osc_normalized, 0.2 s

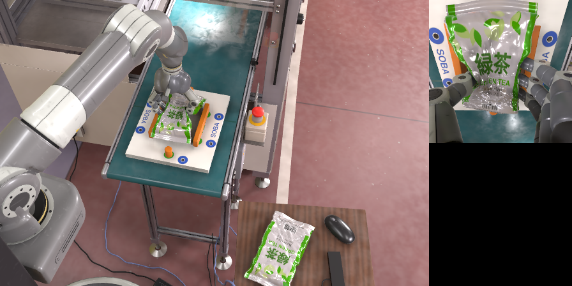R 701 -70 100, -1 1 -100, -7 100 1, 64, tips 0 -50 176, 30 39 178, 0 37 178, -30 39 178. Base. Camera -275 -526 1326, 57 19 -80, 32 -95 1

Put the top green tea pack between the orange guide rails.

[-0.003, -0.005, -0.088, 0.000, 0.000, 0.000, 0.35, 0.000, -0.009, 0.000, 0.000, 0.000, 0.000, 0.000, 0.000, 0.000, 0.000, 0.006, 0.004, 0.000, 0.000, 0.000]
